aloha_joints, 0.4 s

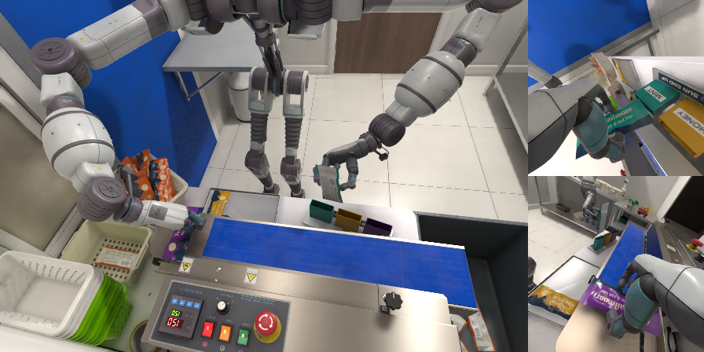R joints 111 30 -107 80 -48 59 119, 715 -17 193, -17 -3 -98, -13 99 -1, 33, tips 23 20 141, 24 92 138, 9 56 79. L joints 99 101 -128 130 47 24 -86, 459 359 175, 98 -10 -18, 13 98 17, 33, tips 24 -22 138, 24 -95 139, 9 -56 79. Torso joints 494. Base. Camera 985 414 916, -55 -29 -79, -32 94 -12
[1.728, 1.764, -2.235, 2.268, 0.819, 0.415, -1.494, 0.28, 0.024, -0.022, 0.138, 0.024, -0.095, 0.139, 0.009, -0.056, 0.079, 1.937, 0.520, -1.876, 1.391, -0.845, 1.026, 2.079, 0.28, 0.023, 0.020, 0.141, 0.024, 0.092, 0.138, 0.009, 0.056, 0.079, 0.494, 0.000, 0.000, 0.000]

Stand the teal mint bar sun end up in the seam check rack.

[1.707, 1.681, -2.270, 2.285, 1.164, 0.476, -1.896, 0.15, 0.024, -0.031, 0.136, 0.025, -0.086, 0.137, 0.009, -0.056, 0.079, 1.940, 0.522, -1.876, 1.395, -0.846, 1.025, 2.081, 0.15, 0.023, 0.030, 0.139, 0.025, 0.085, 0.136, 0.009, 0.056, 0.078, 0.493, 0.000, 0.000, 0.000]
